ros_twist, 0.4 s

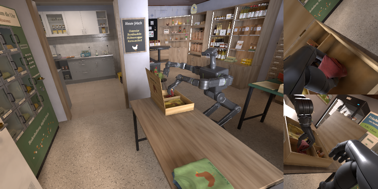R 479 -337 1003, 30 43 -85, 48 70 53, 62, tips 15 8 124, 21 85 125, 4 85 125, -12 86 121, -28 88 109. L 555 -78 858, -1 0 -100, -96 28 1, 12, tips 16 -32 124, 21 -58 125, 4 -60 125, -12 -55 122, -28 -56 109. Base. Camera 1287 1253 1543, -24 -88 -42, -96 29 -6

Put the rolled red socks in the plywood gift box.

right_twist: {linear: {x: 0.000, y: 0.000, z: 0.000}, angular: {x: 0.00, y: 0.00, z: 0.00}}
right_gripper: {position: 0.062}
right_thumb: {thumb_x: 0.000, thumb_y: 0.000, thumb_z: 0.000}
right_index: {index_x: 0.000, index_y: 0.000, index_z: 0.000}
right_middle: {middle_x: 0.000, middle_y: 0.000, middle_z: 0.000}
right_ring: {ring_x: 0.000, ring_y: 0.000, ring_z: 0.000}
right_little: {little_x: 0.000, little_y: 0.000, little_z: 0.000}
left_twist: {linear: {x: -0.011, y: -0.001, z: -0.021}, angular: {x: 0.03, y: 0.13, z: 0.01}}
left_gripper: {position: 0.000}
left_thumb: {thumb_x: 0.000, thumb_y: 0.000, thumb_z: 0.000}
left_index: {index_x: 0.000, index_y: 0.000, index_z: 0.000}
left_middle: {middle_x: 0.000, middle_y: 0.000, middle_z: 0.000}
left_ring: {ring_x: 0.000, ring_y: 0.000, ring_z: 0.000}
left_little: {little_x: 0.000, little_y: 0.000, little_z: 0.000}
cmd_vel: {linear: {x: 0.000, y: 0.000}, angular: {z: 0.000}}
